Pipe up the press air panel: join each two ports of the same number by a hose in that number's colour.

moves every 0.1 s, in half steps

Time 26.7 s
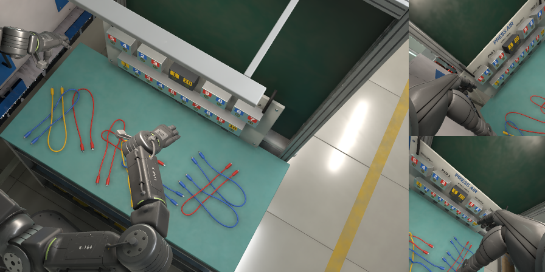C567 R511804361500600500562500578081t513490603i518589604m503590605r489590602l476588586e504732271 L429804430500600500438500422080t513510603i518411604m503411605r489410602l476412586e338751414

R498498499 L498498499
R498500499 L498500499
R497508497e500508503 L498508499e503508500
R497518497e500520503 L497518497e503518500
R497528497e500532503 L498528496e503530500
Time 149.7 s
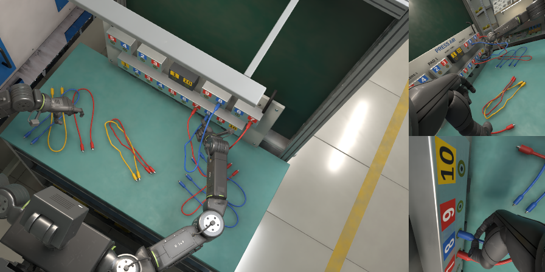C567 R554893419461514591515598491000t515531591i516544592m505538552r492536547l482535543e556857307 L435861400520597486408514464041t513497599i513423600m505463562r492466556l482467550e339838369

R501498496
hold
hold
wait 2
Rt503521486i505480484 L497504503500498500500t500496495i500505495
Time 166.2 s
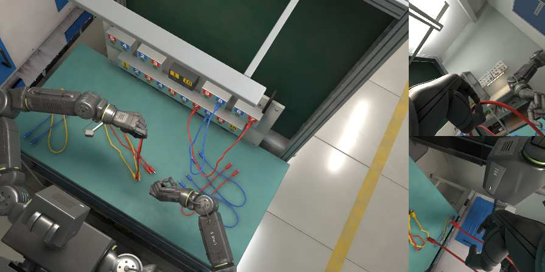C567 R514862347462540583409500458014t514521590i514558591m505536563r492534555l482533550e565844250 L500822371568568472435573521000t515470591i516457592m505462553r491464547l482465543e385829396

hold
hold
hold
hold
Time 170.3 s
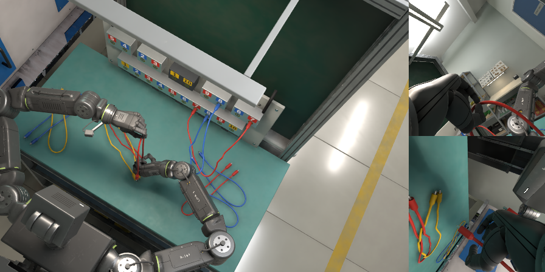C567 R495890375448539576422516439014t514521590i514558591m505536563r492534555l482533550e563856290 L500822371568568472435573521000t515470591i516457592m505462553r491464547l482465543e385829396

hold
Rt500503500i500498500
Rt501505500i501495500
hold
Ri500495500
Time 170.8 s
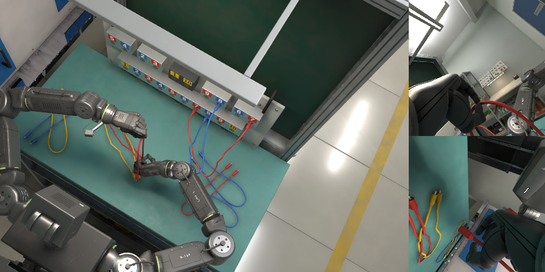C567 R495890375448539576422516439007t515525590i515553591m505536563r492534555l482533550e563856290 L500822371568568472435573521000t515470591i516457592m505462553r491464547l482465543e385829396

Ri500495500
Rt500501500i500495500
Rt500502500i501495500
Rt500503500i501495500
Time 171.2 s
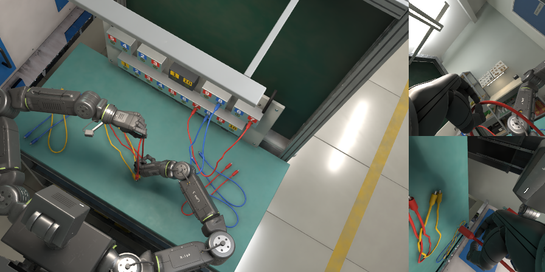C567 R495890375448539576422516439002t515527590i516548592m506536563r492534555l482533550e563856290 L500822371568568472435573521000t515470591i516457592m505462553r491464547l482465543e385829396

Ri501495500
Rt499504500i500495500
Rt500504500i501495499
Rt500505500i501495499
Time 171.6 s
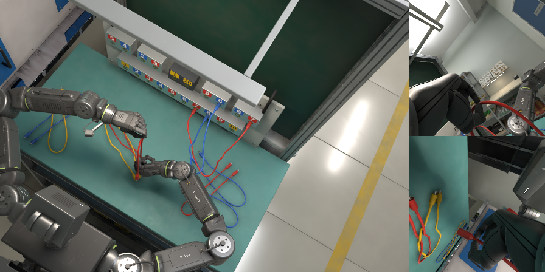C567 R495890375448539576422516439000t514529591i516545593m506536563r492534555l482533550e563856290 L500822371568568472435573521000t515470591i516457592m505462553r491464547l482465543e385829396

Rt500501499i500499499
Rt501510495i501491494m500500498r500500499l500500499
Rt502518488i503483486m500500497r500500498l500500498
Rt504523483i505479481r500500497
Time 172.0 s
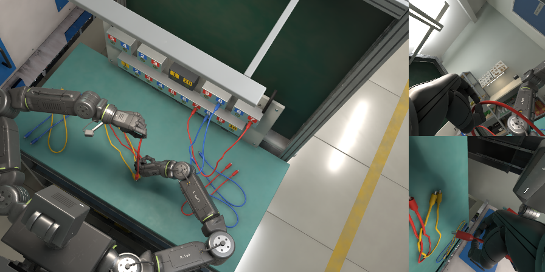C567 R495890375448539576422516439000t515530591i516544592m506536560r492534554l482533549e563856290 L500822371568568472435573521000t515470591i516457592m505462553r491464547l482465543e385829396

Rt503523484i504479482m500500497l501500498
Rt503522485m500500497r500500498l501500498
Ri505480484r500500498
Rm500500497r500500498l500500498
Rr500500498l500500498
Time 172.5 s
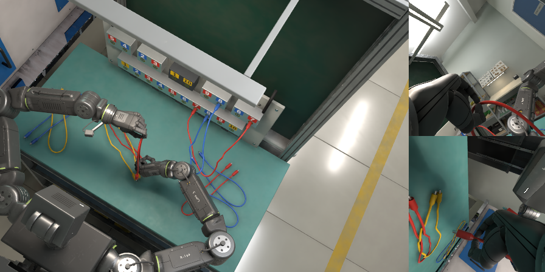C567 R495890375448539576422516439000t515531590i516544591m506536557r492534551l483533546e563856290 L500822371568568472435573521000t515470591i516457592m505462553r491464547l482465543e385829396

Rm500500497r500500498
R501496498501500496500r500500498l500501498
R512480502507496485500m500501498 L501502498
R526462506516490472500r500501499 L507506501
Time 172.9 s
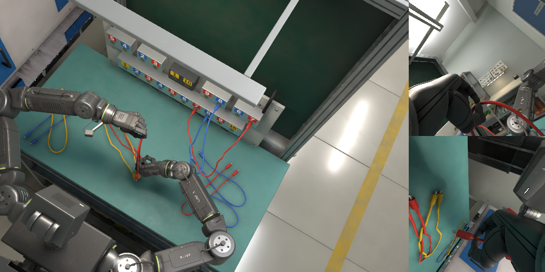C567 R496889375449540576423518439000t515531590i516544591m506537554r492533549l482534544e563855290 L500822371568568472435573521000t515470591i516457592m505462553r491464547l482465543e385829396

R543436510526484454500m500501499l500501499 L513510500
R558418515533478439500r499501499 L517512501
R567406517536476429500t503520487i505481485 L523514501
R571402518539476426500t503522485i505479483r499501499l500501499 L526516503
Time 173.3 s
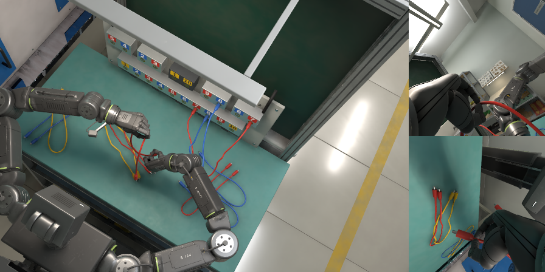C567 R505877378453542578441551437000t515531590i516544592m506538553r492534548l482534543e564844290 L503824372568568472435573521000t515470591i516457592m505462553r491464547l482465543e387830397

R571404521540476424500e495414503 L529518503
R572410526540476424500r500501499 L530520505
R573420538539476423500r500501499 L530520505
R576434553540476424500 L530520505
